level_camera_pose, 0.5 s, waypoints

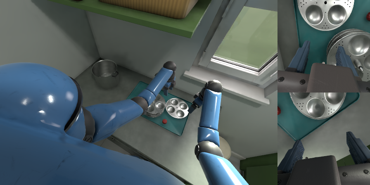R 379 693 380, -2 100 3, 82 0 58, 94. L 222 707 525, 15 99 -8, -65 4 -76, 58. Base. Camera 876, 0 81 59, 100 0 0
R595673345498600503582500558094 L556677381515599492435504424058 B500500500

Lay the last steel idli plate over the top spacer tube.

L564673388504600495419500442094
